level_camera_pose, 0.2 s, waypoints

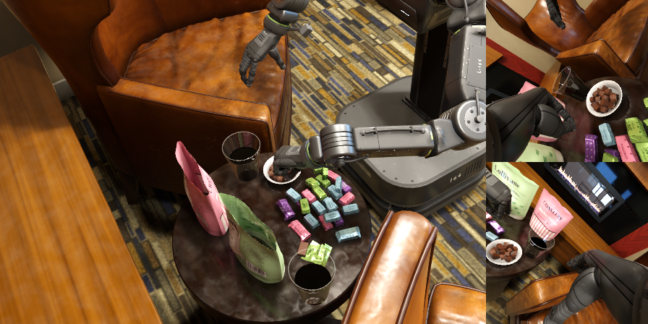R -80 923 1057, 0 100 0, -88 0 -47, 81, tips 13 -10 103, 18 89 104, 3 90 105, -11 90 102, -24 88 86. L -47 1017 805, -24 97 -5, 82 17 -54, 0, tips 12 -34 105, 14 -43 105, 5 -37 58, -8 -34 52, -18 -33 47. Camera 1702, -11 76 64, 99 15 0
R480731514500600500412500453081t500500500i500500500m500500500r500500500l500500500 L488754451476597495582517446000t500500500i500500500m500500500r500500500l500500500

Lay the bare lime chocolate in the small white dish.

L490757441479597486586512451009t500513500i499486501m500500503r500500501l500500501
